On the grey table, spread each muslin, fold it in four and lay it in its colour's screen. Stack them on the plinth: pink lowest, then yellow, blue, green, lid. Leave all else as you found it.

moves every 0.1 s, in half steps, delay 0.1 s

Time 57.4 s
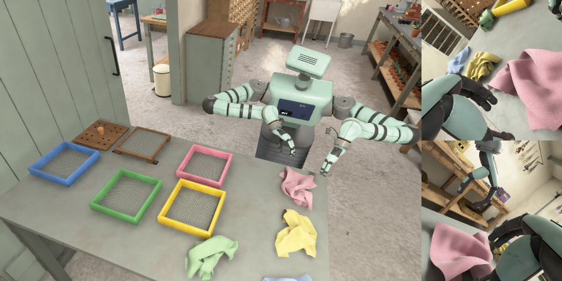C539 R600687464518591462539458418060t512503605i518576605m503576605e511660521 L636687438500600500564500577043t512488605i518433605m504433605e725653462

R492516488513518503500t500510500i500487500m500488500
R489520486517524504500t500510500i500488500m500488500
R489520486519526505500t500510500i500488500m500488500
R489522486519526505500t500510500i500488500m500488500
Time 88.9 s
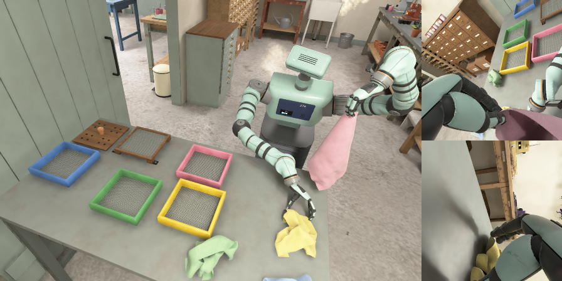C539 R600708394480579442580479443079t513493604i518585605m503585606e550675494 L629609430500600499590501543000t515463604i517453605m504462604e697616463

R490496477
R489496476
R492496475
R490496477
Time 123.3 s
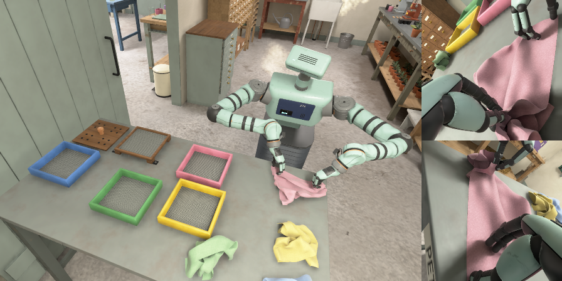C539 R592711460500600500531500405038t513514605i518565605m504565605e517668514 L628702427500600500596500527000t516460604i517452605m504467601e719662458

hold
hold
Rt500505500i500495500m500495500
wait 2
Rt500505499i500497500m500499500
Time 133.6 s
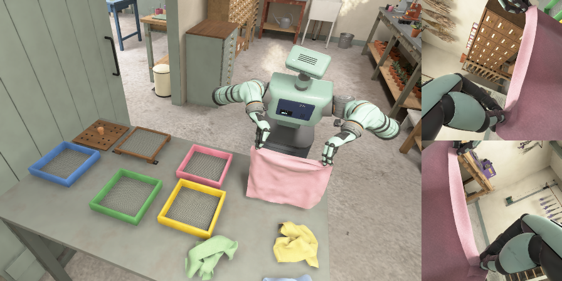C539 R551637415486591460538468413000t510535605i515540605m504544606e523641511 L605637396486591460584532544000t516461604i517452605m504467601e689639452

hold
hold
hold
hold
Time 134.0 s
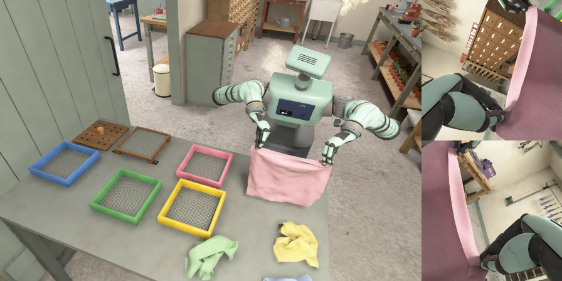C539 R551637415486591460538468413000t510535605i515540605m504544606e523641511 L605637396486591460584532544000t516461604i517452605m504467601e689639452

hold
hold
hold
hold
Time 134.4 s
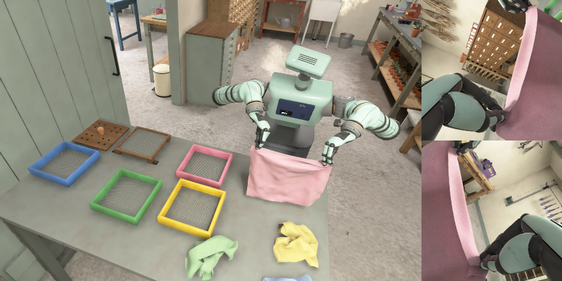C539 R551637415486591460538468413000t510535605i515540605m504544606e523641511 L605637396486591460584532544000t516461604i517452605m504467601e689639452

hold
hold
hold
hold
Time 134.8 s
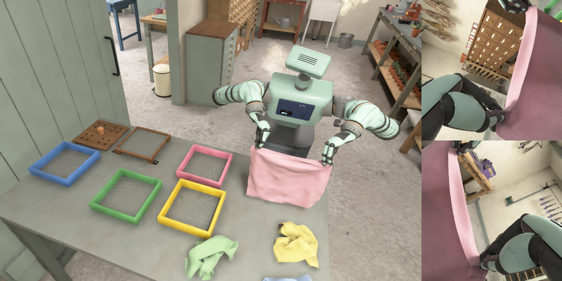C539 R551637415486591460538468413000t510535605i515540605m504544606e523641511 L605637396486591460584532544000t516461604i517452605m504467601e689639452

R499498494 L499496494
R496498486497500500500 L496498486
R494500479 L492500478497500500500
R491502472496502502500 L491502472496498502500
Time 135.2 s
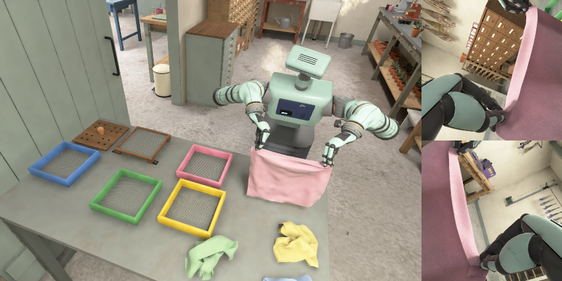C539 R550637413486590460538467413000t510535605i515540605m504544606e524641510 L605637394486591460584532544000t516461604i517452605m504467601e687639452

R491502472496502502500 L491502472496498502500
R495504481 L494504479496500502500
R500512503 L502512501500500500500e503504500
R507522523501500498500 L510520523504500498500e517508498
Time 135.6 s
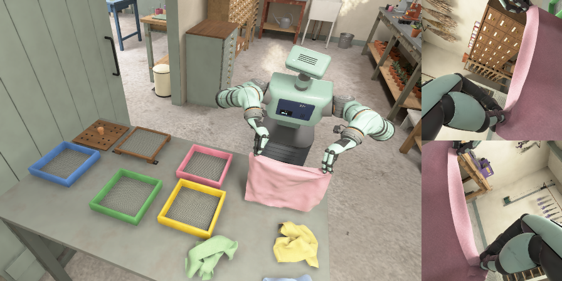C539 R548639407485590458538466414000t509535605i515540605m504544606e526642507 L603639388485590458584534543000t516461604i517452605m504467601e684640452

R510526532505500497500 L512522533506500499500e523514498
R514524534507500498500 L511526534506500499500
R512528533507500498500 L512530533507500498500
R510530532507500498500 L510530532507500498500
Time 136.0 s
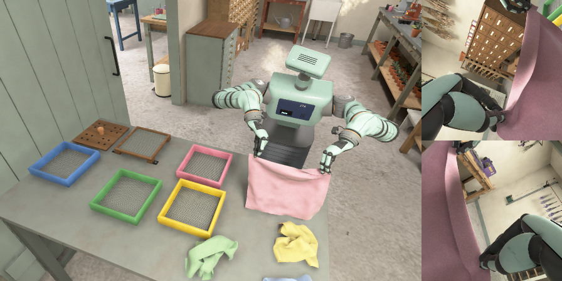C539 R551645413486591461537468413000t510535605i515538604m504544606e521645511 L605645394486591462584531545000t516461604i517452605m504467601e691643451

R510532532507500498500 L510530532507500498500
R512530533505498497500 L512532533505500497500
R512532533504498498500 L511532534504500498500
R511532534506500499500 L512530533506500499500
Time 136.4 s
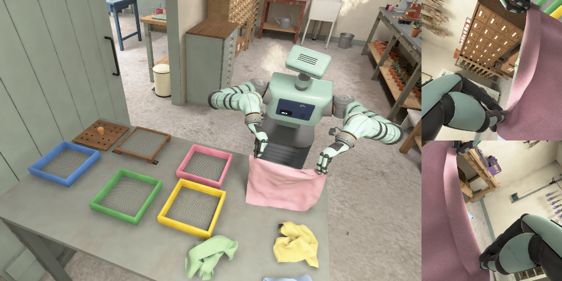C539 R553652419488593465537471412000t509535605i515538604m504544606e517648514 L607652400488593465584528546000t516460604i517452605m504467601e695645452

R512532533507500498500 L512532533507500498500
R510532532507500498500 L512532533507500498500
R512532533 L510532532
R512532533505500497500 L512532533504502498500
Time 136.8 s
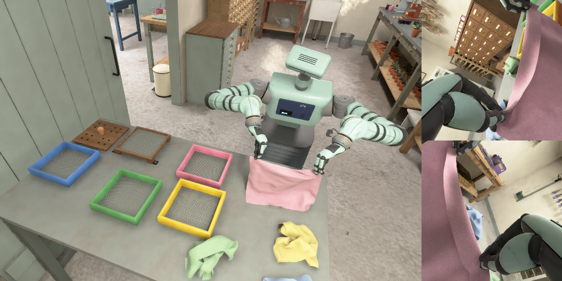C539 R555660426489594468536474411000t509535605i515538604m504544606e514651518 L610660407489594469584526547000t516460604i517452605m504467601e701648452

R512532533507500498500 L511532534507502498500
R510532532506500499500 L512532533507500498500
R510532532504500498500 L510532532505500497500
R510532532505500497500 L510532532505500497500
